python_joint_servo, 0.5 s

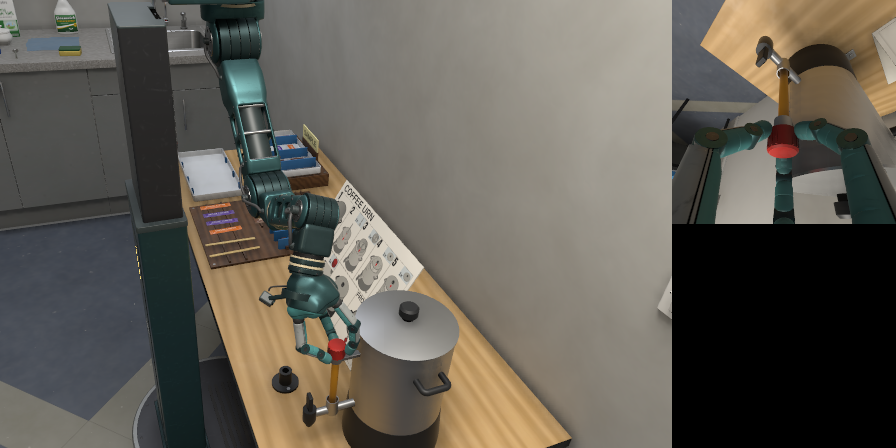R joints 88 35 83 -21 -90 -102, 106 -565 1020, 33 -31 -89, 92 33 23, 28, tips 0 -23 151, 18 11 151, -20 12 152. Torso joints 778. Base. Camera -227 -1228 1734, 37 77 -52, 92 -39 6
arm.servo_j([1.541, 0.602, 1.456, -0.358, -1.574, -1.783])
arm.gripper.move(0.028)
arm.move_thumb(0.000, -0.023, 0.151)
arm.move_index(0.018, 0.011, 0.151)
arm.move_middle(-0.020, 0.012, 0.152)
torso.move(0.778)
base.move(0.000, 0.000, 0.000)

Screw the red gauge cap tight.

arm.servo_j([1.524, 0.607, 1.448, -0.412, -1.615, -1.682])
arm.gripper.move(0.034)
arm.move_thumb(0.000, -0.027, 0.151)
arm.move_index(0.021, 0.012, 0.151)
arm.move_middle(-0.023, 0.013, 0.152)
